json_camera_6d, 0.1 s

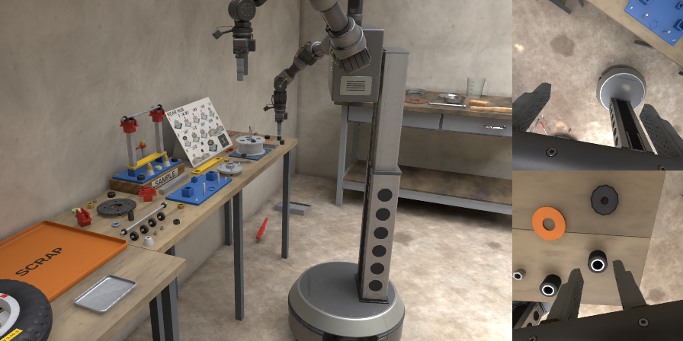R 137 -226 2697, 0 94 35, 13 -35 93, 38. L -46 -329 1577, 0 94 35, 10 -35 93, 110. Base. Camera 785, 0 -94 -35
{"right": {"position": [0.137, -0.226, 2.697], "rotation": [-0.992, -0.040, 0.119, 0.125, -0.348, 0.929], "gripper": 0.038}, "left": {"position": [-0.046, -0.329, 1.577], "rotation": [-0.995, -0.033, 0.096, 0.102, -0.349, 0.932], "gripper": 0.110}, "base": [0.000, 0.000, 0.000]}

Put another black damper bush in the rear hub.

{"right": {"position": [0.136, -0.214, 2.702], "rotation": [-0.992, -0.040, 0.118, 0.124, -0.348, 0.929], "gripper": 0.038}, "left": {"position": [-0.046, -0.329, 1.577], "rotation": [-0.995, -0.033, 0.096, 0.101, -0.349, 0.932], "gripper": 0.110}, "base": [0.000, 0.000, 0.000]}
